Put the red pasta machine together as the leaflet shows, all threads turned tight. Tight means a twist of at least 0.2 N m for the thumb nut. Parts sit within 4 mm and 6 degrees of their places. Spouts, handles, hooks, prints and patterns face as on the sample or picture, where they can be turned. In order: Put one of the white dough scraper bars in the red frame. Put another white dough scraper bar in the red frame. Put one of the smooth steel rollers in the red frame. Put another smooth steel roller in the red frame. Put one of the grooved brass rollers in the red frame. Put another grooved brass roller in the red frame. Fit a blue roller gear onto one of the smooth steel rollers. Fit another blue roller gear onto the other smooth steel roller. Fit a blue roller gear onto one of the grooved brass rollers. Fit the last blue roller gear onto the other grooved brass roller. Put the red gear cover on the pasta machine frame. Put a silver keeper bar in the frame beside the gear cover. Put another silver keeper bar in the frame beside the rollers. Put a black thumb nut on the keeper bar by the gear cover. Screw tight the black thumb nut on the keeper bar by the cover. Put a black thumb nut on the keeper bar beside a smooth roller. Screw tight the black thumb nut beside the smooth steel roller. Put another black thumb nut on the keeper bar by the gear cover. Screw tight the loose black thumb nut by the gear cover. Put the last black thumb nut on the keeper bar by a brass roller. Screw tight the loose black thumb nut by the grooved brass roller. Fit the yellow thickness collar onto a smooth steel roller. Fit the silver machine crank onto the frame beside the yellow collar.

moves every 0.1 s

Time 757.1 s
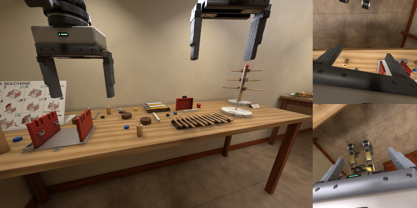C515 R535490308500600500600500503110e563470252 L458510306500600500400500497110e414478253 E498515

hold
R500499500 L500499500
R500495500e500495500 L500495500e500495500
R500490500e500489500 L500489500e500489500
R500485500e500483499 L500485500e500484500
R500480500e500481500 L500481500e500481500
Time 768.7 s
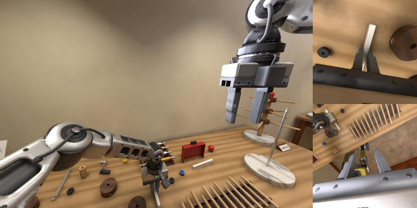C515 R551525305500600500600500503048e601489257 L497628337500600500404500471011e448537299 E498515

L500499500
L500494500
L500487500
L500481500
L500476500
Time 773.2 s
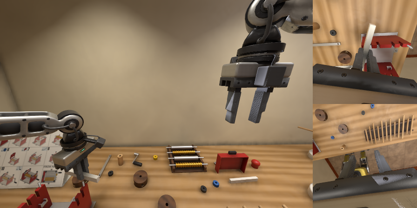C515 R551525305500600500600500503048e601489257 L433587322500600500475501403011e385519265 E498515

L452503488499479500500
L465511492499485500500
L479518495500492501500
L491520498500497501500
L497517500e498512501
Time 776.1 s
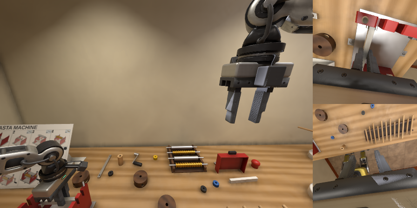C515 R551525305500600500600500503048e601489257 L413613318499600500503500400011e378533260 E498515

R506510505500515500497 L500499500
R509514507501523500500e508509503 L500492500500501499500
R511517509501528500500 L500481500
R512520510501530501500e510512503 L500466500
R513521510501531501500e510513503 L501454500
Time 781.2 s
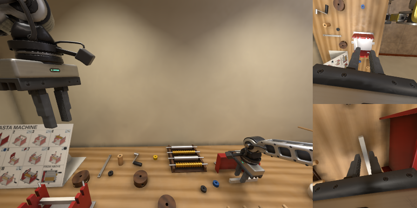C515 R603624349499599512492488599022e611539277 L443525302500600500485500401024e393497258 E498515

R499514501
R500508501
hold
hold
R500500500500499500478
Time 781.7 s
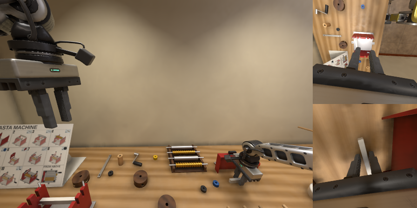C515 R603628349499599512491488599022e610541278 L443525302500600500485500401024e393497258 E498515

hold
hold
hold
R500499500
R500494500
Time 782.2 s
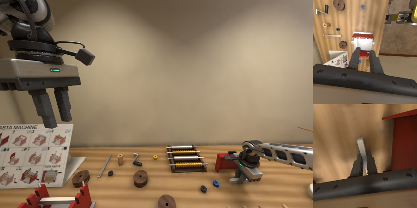C515 R603628349499599512491488599011e610541278 L443525302500600500485500401024e393497258 E498515

R500488500
R500481498
R500476497
R500472496
R501471496
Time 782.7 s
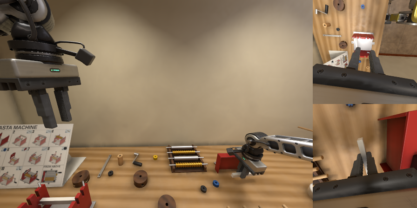C515 R603617348499599512491488599011e613536275 L443525302500600500485500401024e393497258 E498515

R501477497
R500485498
R500493498
hold
R500500500
hold
R499500500
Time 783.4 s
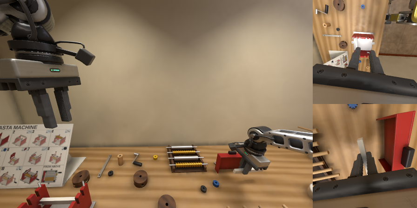C515 R603610347499599512491488599011e614534272 L443525302500600500485500401024e393497258 E498515

R493498497499496500500
R484496494499490499500
R473493490499483498500
R464490486499477497500e500490498
R459488484499473497500e499489499
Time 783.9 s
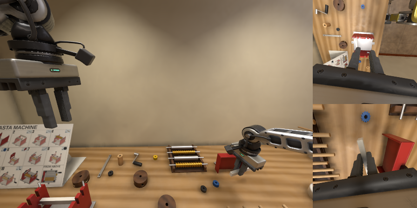C515 R592607343499599511468490594011e614531272 L443525302500600500485500401024e393497258 E498515

R456488483499472497500e497490502
R455488483499472498500e496491503
R455488483498472498500e493492507
R458489483498473498500e492493508
R462490485499475498500e490491509
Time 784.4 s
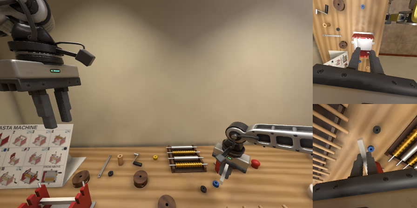C515 R569601334499600508424494565011e612527274 L443525302500600500485500401024e393498258 E498515

R472492489499481499500
R481495493499488499500
R491498496499495500500
hold
R500500500
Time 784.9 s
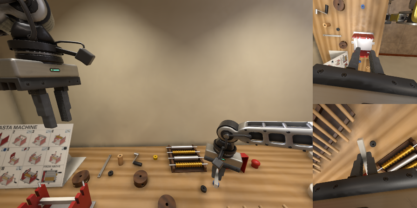C515 R560598330499600506413496549011e609524277 L443525302500600500485500401024e393497258 E498515

hold
hold
B500500506
B500500516
B500500528
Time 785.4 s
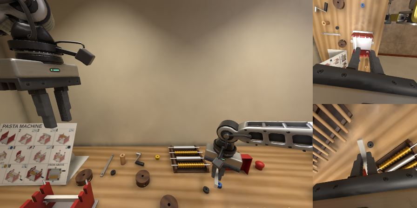C515 R560598330499600507413496549011e609524275 L443525302500600500485500401024e393497259 E498515

L499500499 B500500538
R499500500500499500500 B500500548
B500500557
R499500501 L499500500 B500500565
B500500571
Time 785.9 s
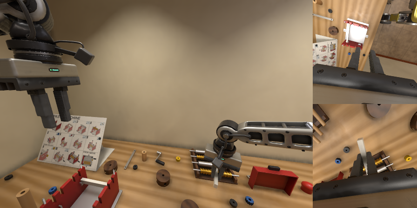C515 R560599330499600506413496548011e610524274 L443525302500600500485501401024e394497261 E498515

B500500575
B500500577
R500499500501500500500 L500500499 B500500579
B500500578
B500500576
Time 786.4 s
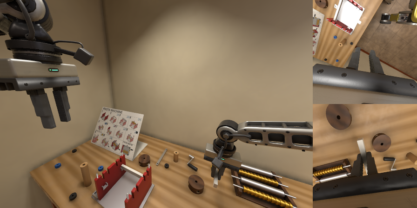C515 R560598330499600507413496548011e610524274 L443525302500600500485501401024e394498261 E498515

L500500500 B500500571
B500500566
B500500559
B500500550
L501500500 B500500540
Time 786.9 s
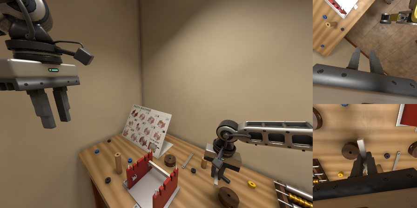C515 R560598330499600507413496548011e609524277 L443525302500600501485501401024e392498258 E498515

R501500499 B500500530
B500500519
hold
R501500500 L501500501
hold
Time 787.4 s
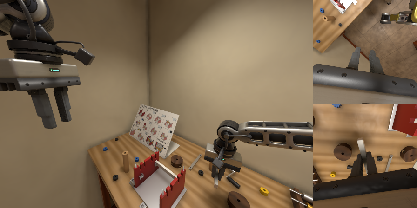C515 R560598330499600507413496548011e609524276 L443525302500600500485500401024e392498258 E498515

hold
hold
R494492500500495500500
R486485499500489499500
R474478499499483498500
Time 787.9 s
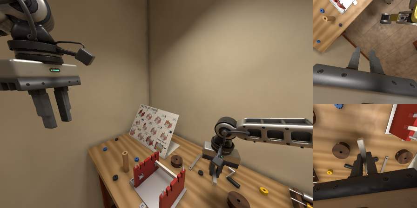C515 R556594330499600507408497539011e608523277 L443525302500600500485500401024e393497258 E498515

R464476498499478498500
R458481498499473498500
R455490498498470499500
R451496498498469499500
R446498498498468499500e461496523
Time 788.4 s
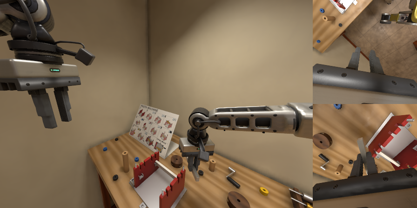C515 R532587329500600503401500486011e594519287 L443525302500600500485500401024e393497258 E498515

R443499497499468499500e456497523
R443500497499468499500e454501521
R444501497499468500500e454504518
R447503497498470500500
R460509498499478500500
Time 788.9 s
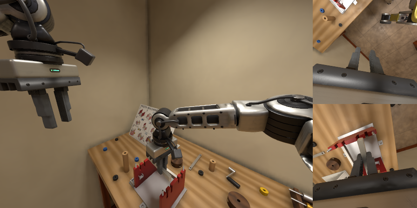C515 R502588327500600500424500435011e569520298 L443525302500600500485500401024e393497258 E498515

R475517499500487500500
R489520500500494501500
R497518500
R500511500
R500504500
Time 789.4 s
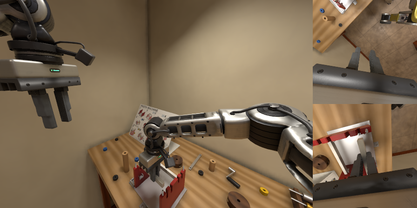C515 R498596327500600500430500429011e563525300 L443525302500600500485500401024e393498258 E498515

hold
R501500500
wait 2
R502502499
R503504497
R503507498
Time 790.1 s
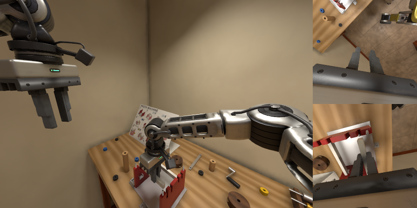C515 R498597327500600500430500429011e564525300 L443525302500600500485500401024e393498258 E498515

R501508499
R500513500
R500520500
R500528499
R501530499501500500500
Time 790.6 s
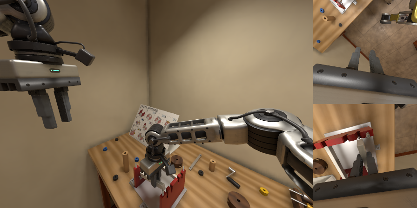C515 R499604326500600499430500429011e563529301 L443525302500600500485501401024e393498258 E498515

R501523500
R501522500
R501526500
R502528499
R502525499
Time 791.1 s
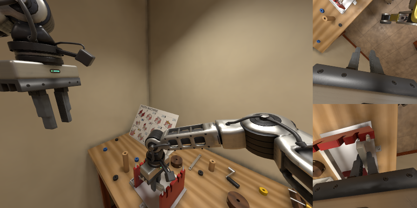C515 R498609327499600501430500429012e563532302 L443525302500600501485501401024e392498259 E498515

hold
hold
hold
R502514499
R501510499
R501506500
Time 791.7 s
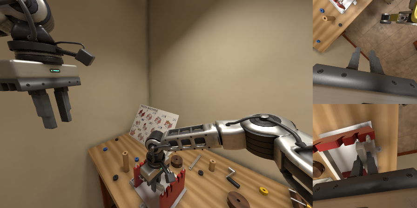C515 R498609327499600501430500429011e563532302 L443525302500600501485501401024e393498259 E498515

R501502500
R501498500500500500500
R500495500501500501500
R500494501502500502500
R499496501504500504500
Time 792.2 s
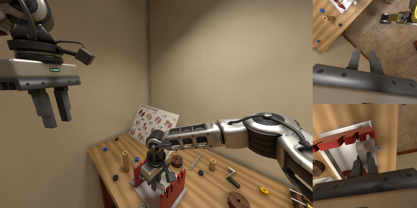C515 R498607327498600503430500429011e564531301 L443525302500600500485500401024e393497258 E498515

R499500502505500505500
R498502502504500505500
R499502501503500503500
hold
hold
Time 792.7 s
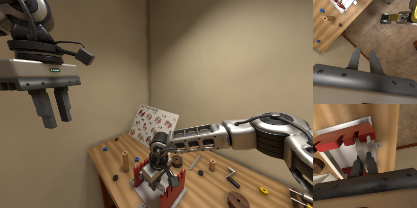C515 R498608327491599509430500429011e568531301 L443525302500600500485500401024e393497258 E498515

hold
R499503501
R499505501
R500506500499500499500
R500506500498500498500
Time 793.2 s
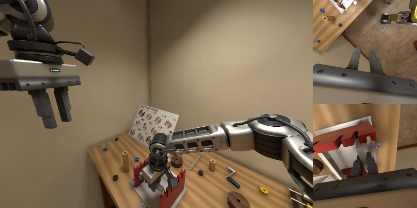C515 R498610327492599508430500429011e567531301 L443525302500600500485500401024e393498258 E498515

R500506499497500497500
R501507499496500496500
R501509499495500495500
R501509499495500495500
R501509499496500496500
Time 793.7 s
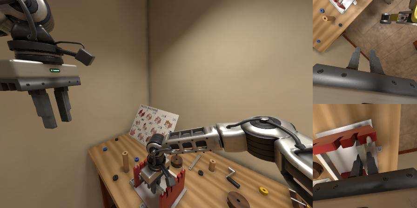C515 R498612327497600503430500429011e564533302 L443525302500600501485501401024e392498258 E498515

R501509499496500496500
R500510500
R500509500
R500509500
R500509500
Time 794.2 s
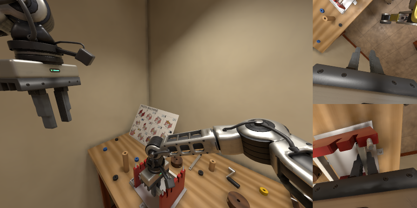C515 R498615327499600501430500429011e562535302 L443525302500600501485501401024e393498258 E498515

R500509500
R500507500
R500505500
hold
R500503500
hold
R500500500500500500500
hold
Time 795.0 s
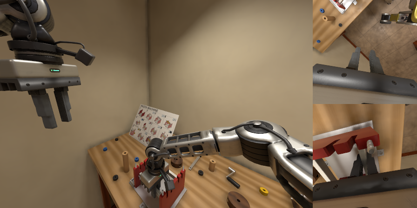C515 R498617327499600501430500429011e562536302 L443525302500600500485501401024e393498258 E498515

hold
hold
R500500500500500500513
hold
hold
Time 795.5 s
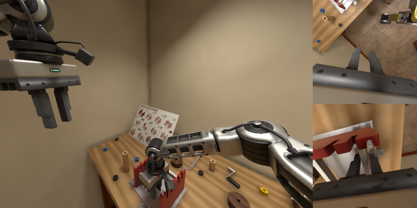C515 R498617327499600501430500429024e562536302 L443525302500600500485500401024e393498258 E498515

hold
hold
R500494500499500499500
R500486500
R499471501
R500458500
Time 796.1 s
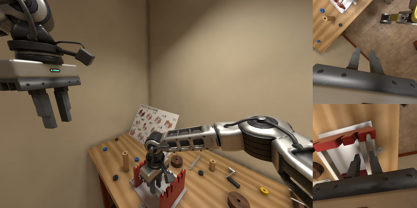C515 R498608327500600500430500429024e562533302 L443525302500600500485500401024e393498258 E498515

R502451500
R506453499
R518464497
R532478494499500501500
R546490493498500502500
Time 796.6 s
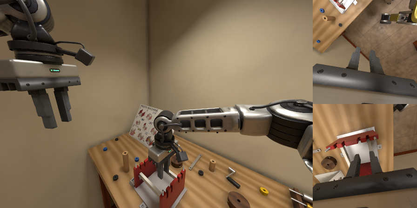C515 R508589325499600499430499429024e572522298 L443525302500600500485500401024e393498258 E498515

R554497491497500502500
R558500490497500501500e552500477
R558500490498500501500e550501473
R558499490498500501500e547504470
R558499490498499501500e544506467
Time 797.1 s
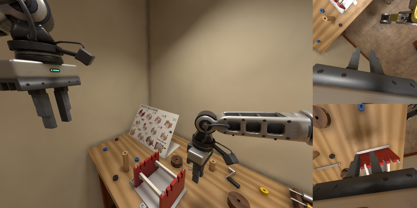C515 R539588320496600496430494429024e599523285 L443525302500600500485500401024e393497258 E498515

R558500490497499502500e540508465
R558500490
R557501490498500501500
R558502490497500501500
R558504491497500501500
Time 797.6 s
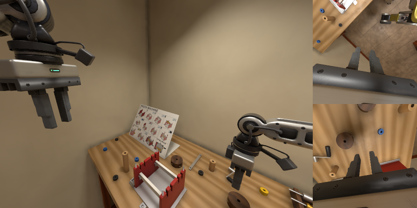C515 R568589315493599492431489428024e618529265 L443525302500600500485500401024e393498258 E498515

R557507491498500501503
R557510490498500501500
R557512490498500501500
R556513490498500502500
R556514491498500502503
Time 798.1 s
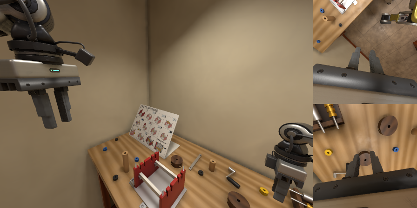C515 R601595309489599488431483429030e627536248 L443525302500600500485500401024e393498258 E498515

R556514490498500501500
R556514490498500501500
R556514491498500501500
R556514491498499501504
R556513491498499501500
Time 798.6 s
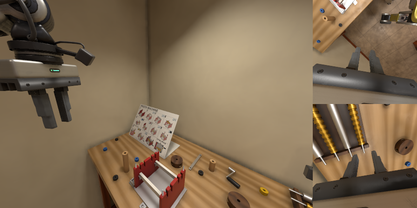C515 R632602304486598484432478430034e628539242 L443525302500600500485501401024e393498258 E498515

R555513491498500501500e498497510 Le500500500
R547514492
R537514495500499500500
R522516497499499500500
R509516500
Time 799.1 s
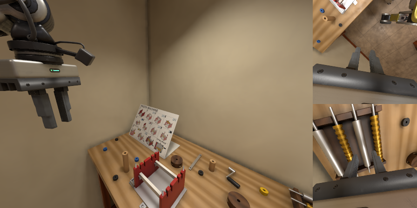C515 R651610301484597482433476430034e626539249 L443525302500600500485501401024e393498258 E498515

R501511500
R500504500
hold
hold
R498506500
R497513498
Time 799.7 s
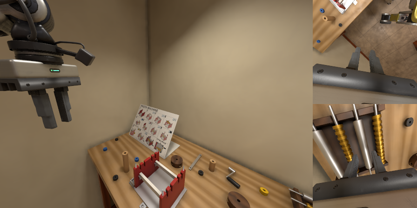C515 R651613301484597482433476430034e626540250 L443525302500600500485500401024e393498258 E498515

R497519497500501501500
R497520496
R497518497501500500500
R497513498
R498507498
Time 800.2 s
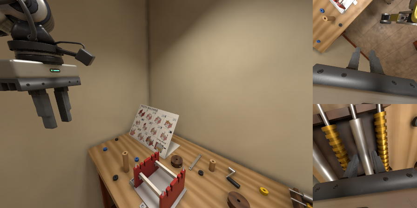C515 R650622299484597482433476430034e626542250 L443525302500600500485500401024e393498258 E498515

hold
hold
R500500501500500500466
hold
R500500500
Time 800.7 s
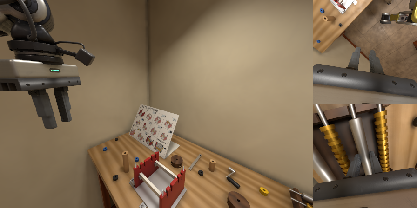C515 R649623299484597482433476430024e626543250 L443525302500600500485500401024e393498258 E498515

hold
R500499500
R500493500
R501484501
R502473503
R504467504
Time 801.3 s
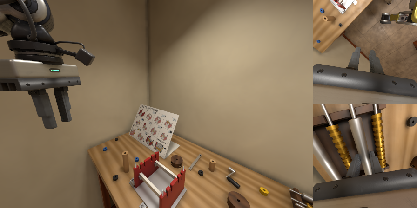C515 R650615300484597483433476430024e626541248 L443525302500600500485500401024e393498258 E498515

R504471505
R503479503
R501489502
hold
hold
